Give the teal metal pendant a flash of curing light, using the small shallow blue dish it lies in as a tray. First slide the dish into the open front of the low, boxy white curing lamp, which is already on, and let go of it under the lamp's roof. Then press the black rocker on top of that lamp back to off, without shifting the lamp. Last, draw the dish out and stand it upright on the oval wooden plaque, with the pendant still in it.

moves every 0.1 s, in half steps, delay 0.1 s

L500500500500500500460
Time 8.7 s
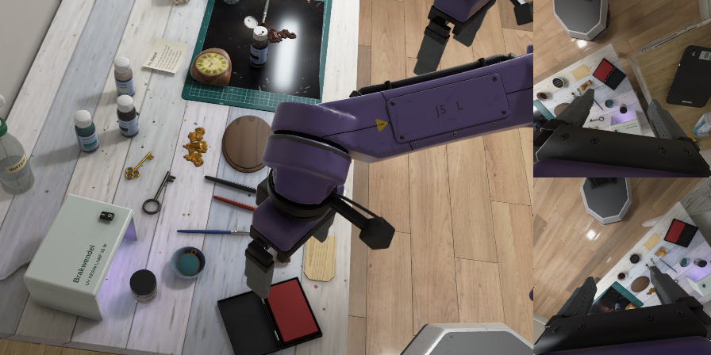C554 R577660423500600500432500427094e656621447 L520671344500600500432500426094e602611362

L496508505496504500460
L491522513489510502460
L480544525476520503460
L470568538465528505466e490524544
L460588549452538507500e484524539
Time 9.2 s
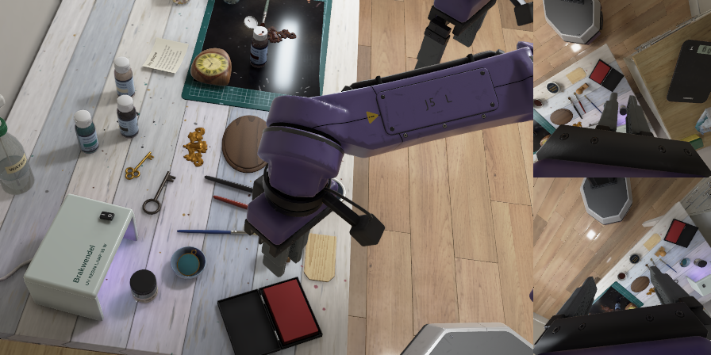C554 R577660423500600500432500426094e656621447 L517677347498599489426491434015e601614367

L452600559446544508500e478524533
L448606564442548509500e468530535
L446608568440550510500e456540540
L442610570440552510500e448550545
L442608573440552510500e442562551
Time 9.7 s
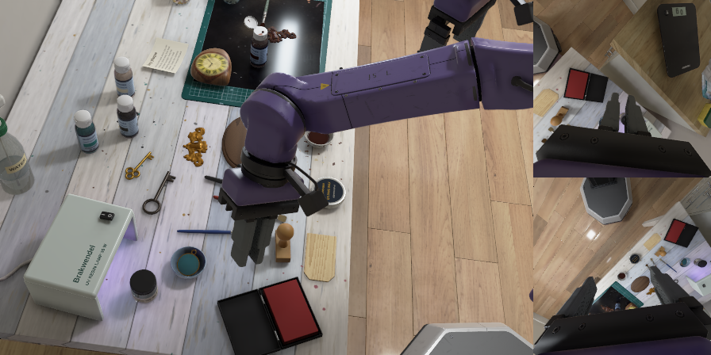C554 R577660423500600500432500426094e656621447 L506700361482585451410465473015e593622375

L446608572444550509500e441570552
L454606569449546509500e444578550
L466604566458538508500e446580542
L480602562467530507500e448580533
L493600556474522507500e451574524
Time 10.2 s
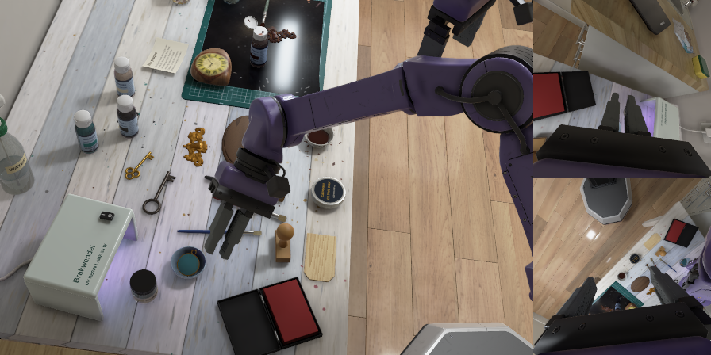C554 R577660423500600500432500426094e656621447 L497723376459562433410459517015e580638385

L502596551480518506500e454572517
L506582543486514504500e463562512
L504562533489510502500e472552508
L503538519
L501518509
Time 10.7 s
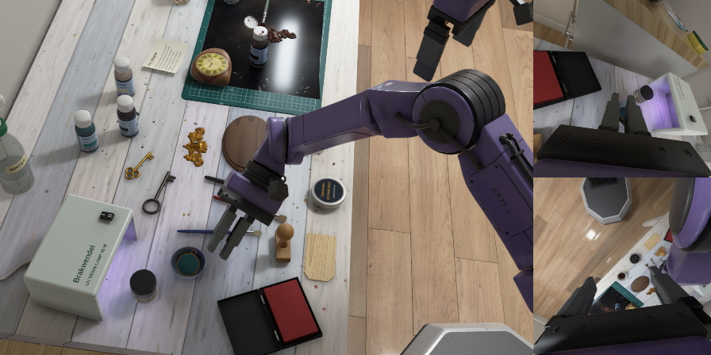C554 R577660423500600500432500426094e656621447 L498740385451553431414460530015e573651388

hold
hold
L500502500
L492512495
L485526491
L476540485
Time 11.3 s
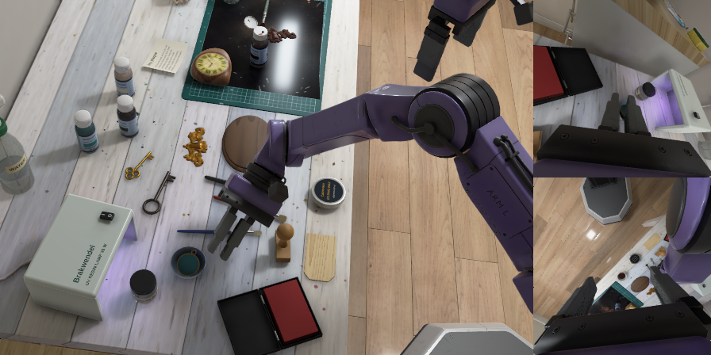C554 R577660423500600500432500426094e656621447 L497742385451553431414459531015e572653388

L473548484
L475544487
L481534493
L489520498
hold
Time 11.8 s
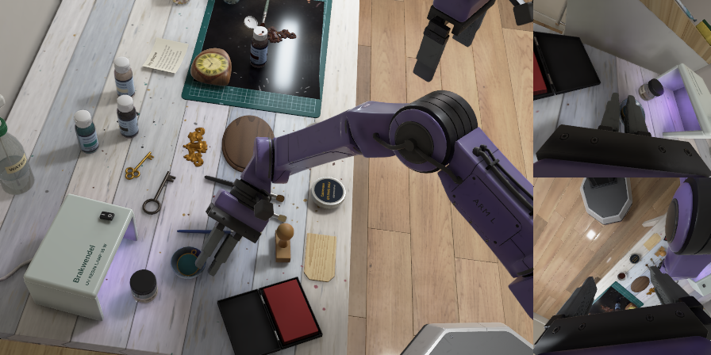C554 R577660423500600500432500426094e656621447 L492751382451553431414460530015e567661388

hold
hold
L500500500500500500497
L500500500500500500496
hold
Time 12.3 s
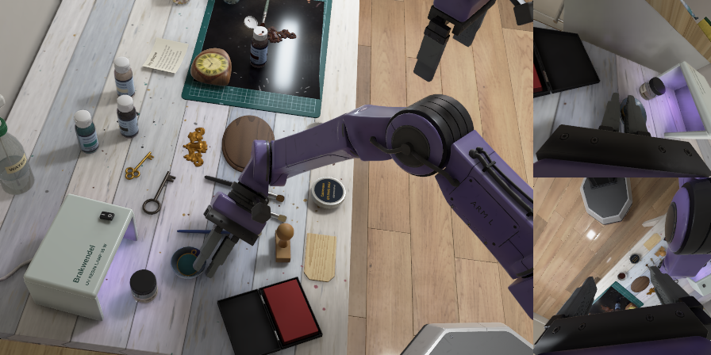C554 R577660423500600500432500426094e656621447 L492751382451553431414459531011e567662388

L500498500500500500497
hold
L500498500500500500497
hold
hold
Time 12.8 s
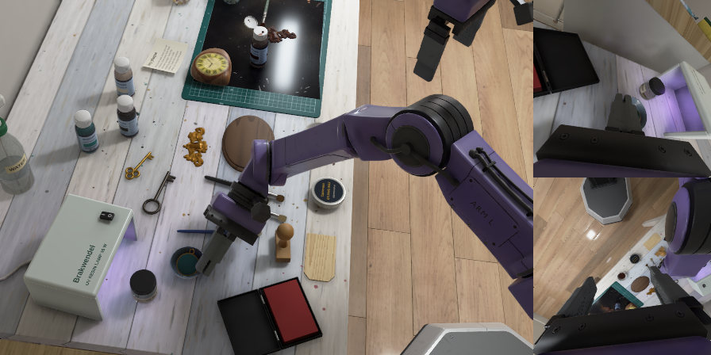C554 R577660423500600500432500426094e656621447 L492751382451553431414460531003e567662388

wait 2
L498500501500500500509
L488500503
L471500507
L450500511
L431500515
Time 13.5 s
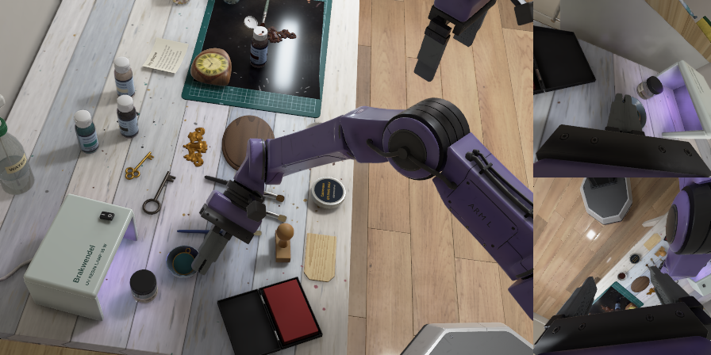C554 R577660423500600500432500426094e656621447 L487751383451553430414460530003e565665387

L418500512
L412500506
L412500504
L420500501501504502500
L429500500501516502500
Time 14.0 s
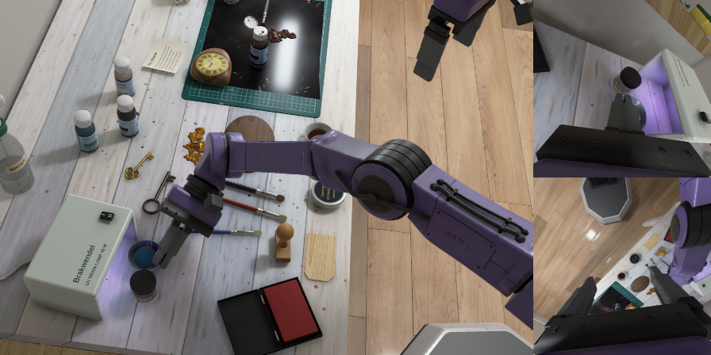C554 R577660423500600500432500426094e656621447 L469751385451553430414460530003e557683380

L438500496501532502500
L447498496499546503500
L456498495501554502500
L461498494500558500500
L462498496500560500500
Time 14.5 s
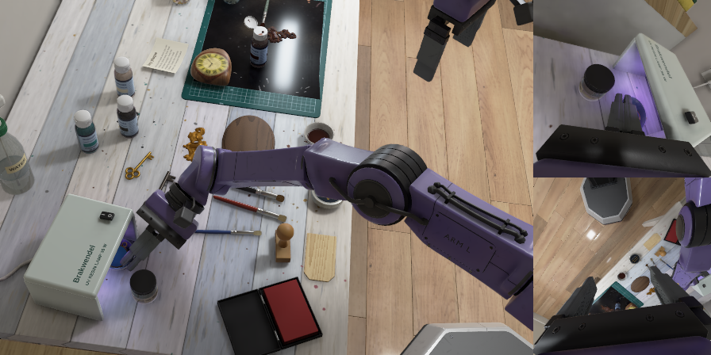C554 R577660423500600500432500426094e656621447 L458751384431552449428459556003e557675380

L466500495500554500500
L473500498500544500500e505474504
L485500498502528499500
hold
hold
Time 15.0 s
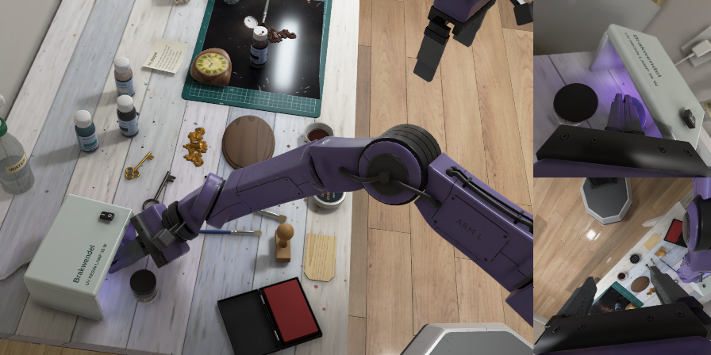C554 R577660423500600500432500426094e656621447 L452751383420552472447459574003e558668381

hold
L500500500500500500511
hold
L503500501
L512492504
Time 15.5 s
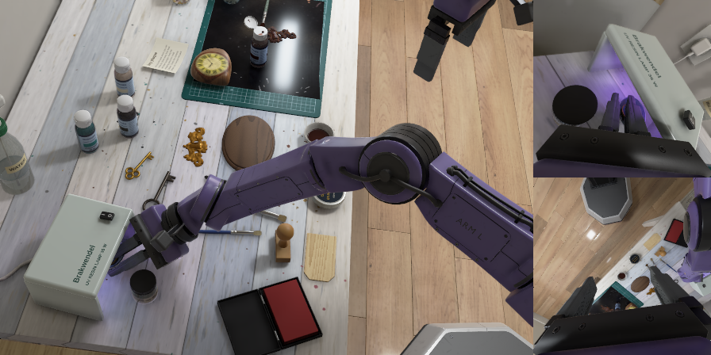C554 R577660423500600500432500426094e656621447 L452751383420553472447459574014e558668381

L527480509497500499500
L544470521493508497500
L556466533487516491500
L560458538480528487500
L554448537472536482500
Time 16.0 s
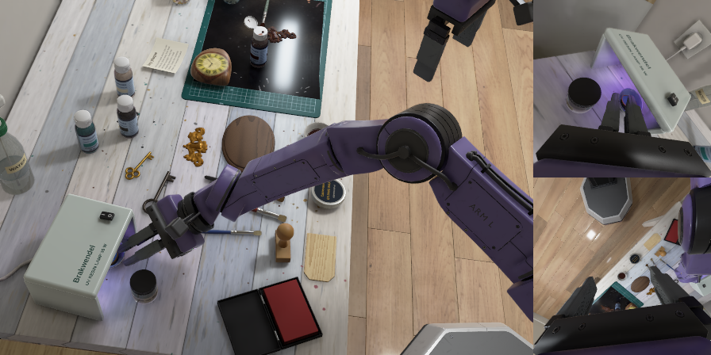C554 R577660423500600500432500426094e656621447 L461745388419554475452466581014e566659386

L536432522468544480500
L517418508467548478500
L495410496467548478500
L481416496467546478500
L460442504476532485500
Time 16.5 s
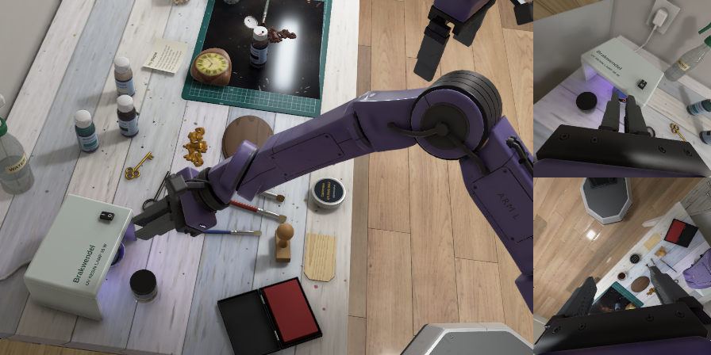C554 R578660423500600500432500426094e656621447 L465728390422562488480494598014e568640376

L443474510487518491500
L436500515
L442510513
L463514509
L483518504
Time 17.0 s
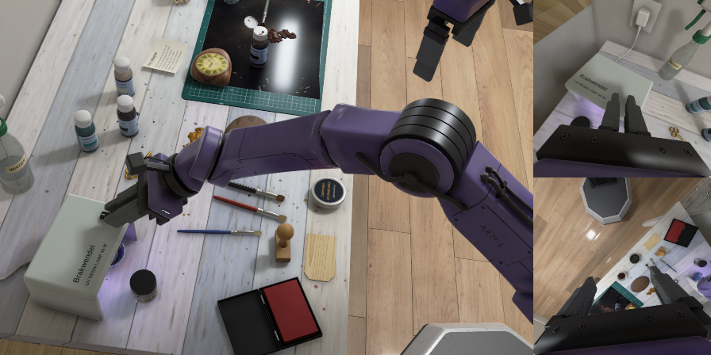C554 R577660423500600500432500427094e656621447 L453726393424564491488500599014e557644366

L497524502
L498526501
L497528499
L496530500
L494532499
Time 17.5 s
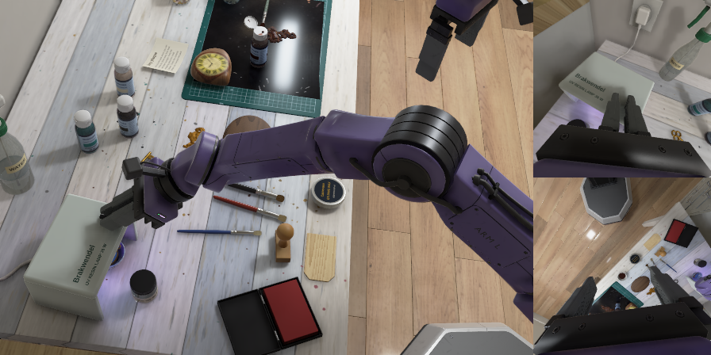C554 R578660423499600500432500426094e656621447 L453729393423563491488499599014e556647368

hold
hold
L496512500
R491502501 L502498499
L517482496
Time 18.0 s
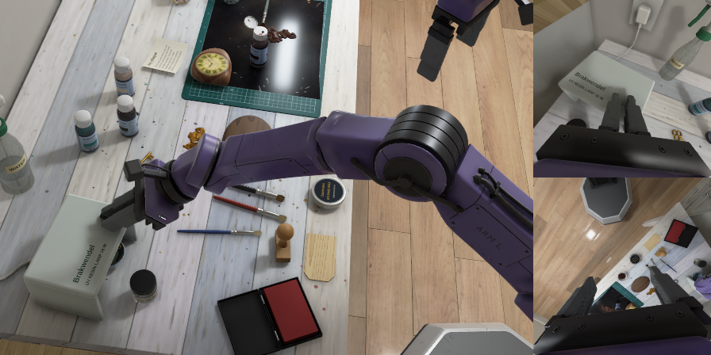C554 R578660423500600500432500427094e656621447 L453730393423564491488499599014e557647368

L535468492e526450493
L562468486501496502500
L577486484505492504500
R503500501 L561526487514478508500
L535558495523466514500
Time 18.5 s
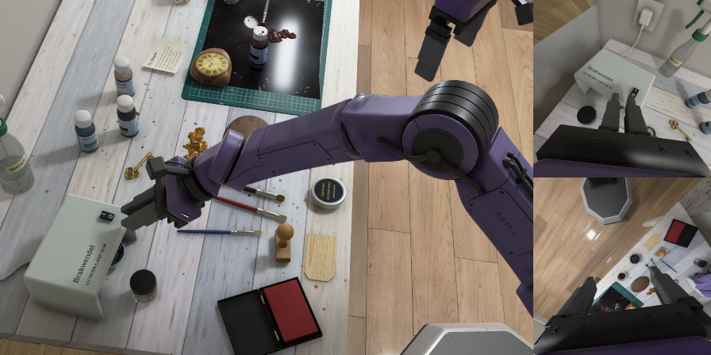C554 R578660423500600500432500427094e656621447 L464726391423563490484496599014e566638373

L512580504528458518500
L504584507529458519500
L497568492532456520500
L493548474532456520500
L487524461528462518500
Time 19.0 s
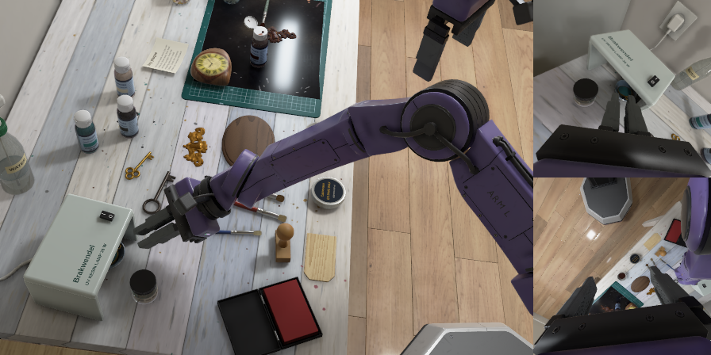C554 R577660423500600500432500426094e656621447 L465742389420555478456470585014e569655387

L487508461521470515500
L492500472513482509500
L498498485
hold
hold
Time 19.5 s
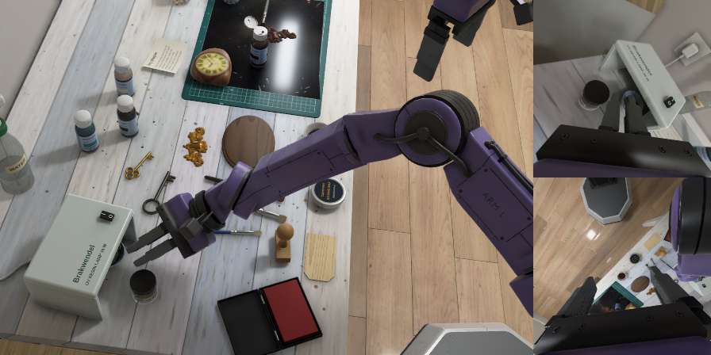C554 R577660423500600500432500426094e656621447 L463743384420553472447459574014e569658388

L500500500
L498502501
L489508502
L479514501
L466524503
R499500498 L458530501
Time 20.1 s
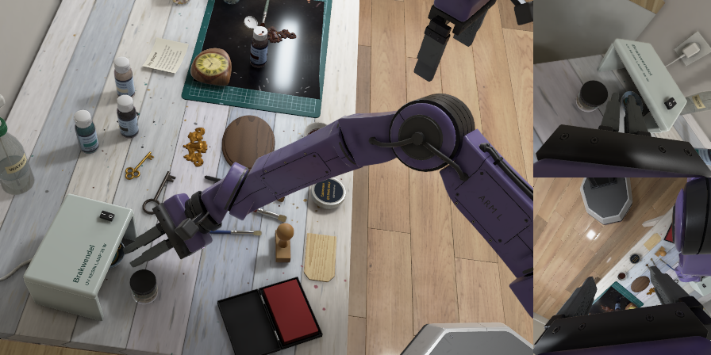C554 R577660423500600500432500426094e656621447 L460745384420553472447460575014e566660386

L460528500
L466524495
L475520494
L480516494
L486508497501500502500
